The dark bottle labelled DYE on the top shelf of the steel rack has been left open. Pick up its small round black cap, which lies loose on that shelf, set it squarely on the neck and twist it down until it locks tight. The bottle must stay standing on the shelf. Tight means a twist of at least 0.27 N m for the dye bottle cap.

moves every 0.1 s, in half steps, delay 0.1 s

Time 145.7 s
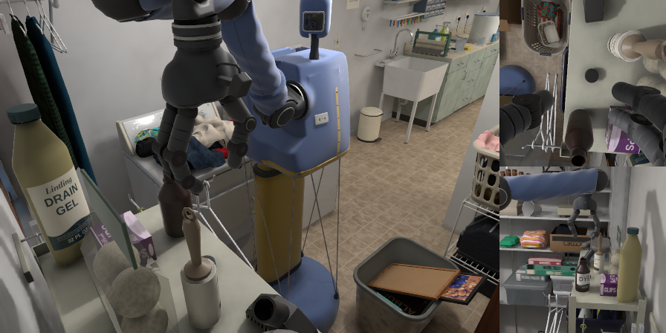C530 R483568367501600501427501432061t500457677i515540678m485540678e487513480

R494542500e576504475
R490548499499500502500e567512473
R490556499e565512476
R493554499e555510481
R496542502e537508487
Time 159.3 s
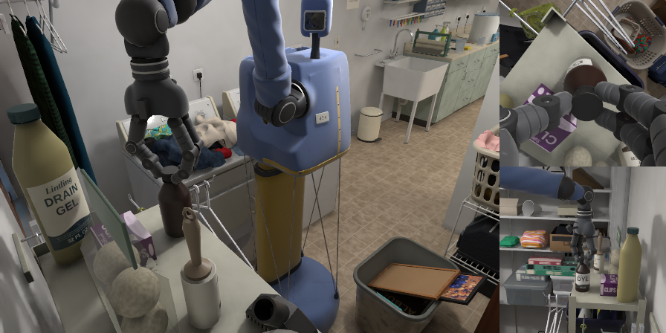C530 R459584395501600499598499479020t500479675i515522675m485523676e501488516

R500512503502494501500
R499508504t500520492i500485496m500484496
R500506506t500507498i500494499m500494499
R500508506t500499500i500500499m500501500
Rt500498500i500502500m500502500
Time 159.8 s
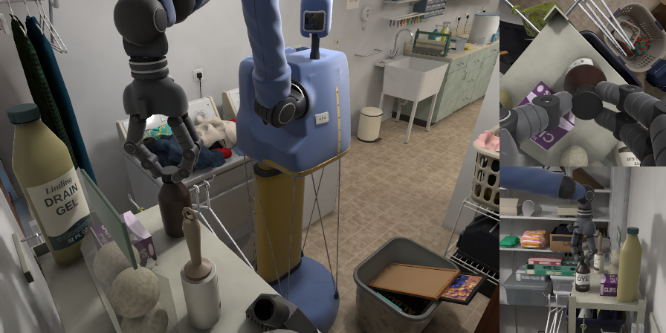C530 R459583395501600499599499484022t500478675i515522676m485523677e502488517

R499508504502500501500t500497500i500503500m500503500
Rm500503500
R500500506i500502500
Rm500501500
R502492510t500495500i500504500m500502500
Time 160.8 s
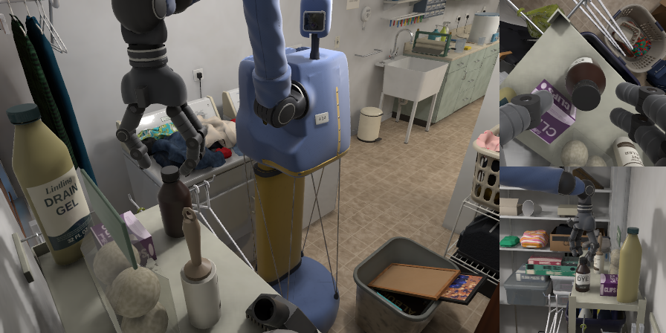C530 R459577395500600500599500484067t500455676i515545678m485543678e503487518

R528412516t500498500m500502500e514498502
R552422522e518496507
R571442528e521494510
R571460528e518496507
R556474523e509498502
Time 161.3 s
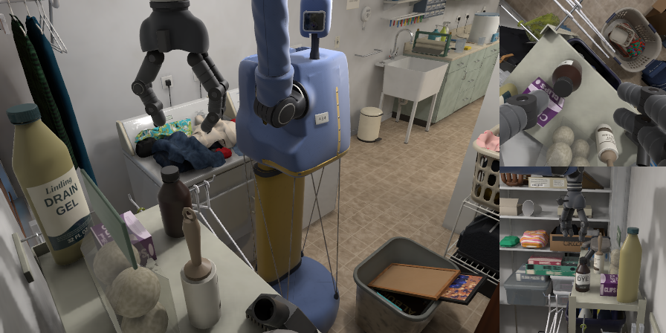C530 R471558399499600500599501483071t500453676i515546678m485546678e512484523

R538484516e497500497
R524492512e490502494
R511496509e486504491
Re486504488
hold
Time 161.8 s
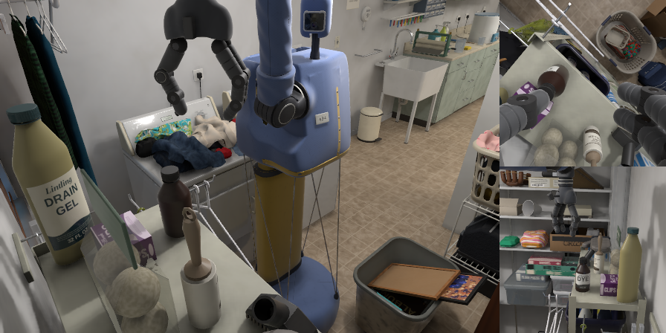C530 R479555402500600500599500483071t500452676i515546678m485546678e516483526

hold
hold
hold
hold
hold
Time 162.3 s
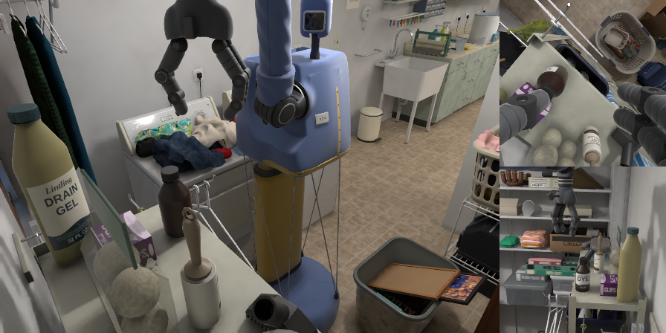C530 R479555402500600500599500483071t500452676i515546678m485546678e515483526

R500496506
hold
hold
hold
hold
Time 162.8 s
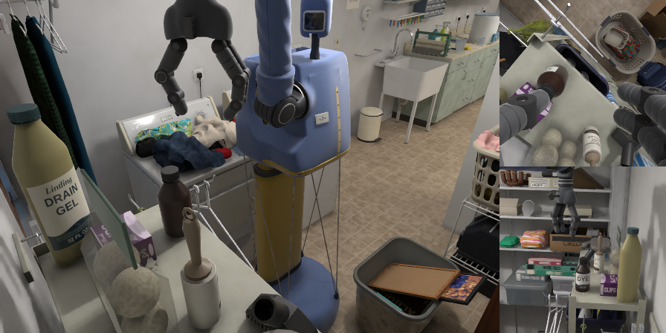C530 R479555402500600500599500483071t500452676i515546678m485546678e515483526

done
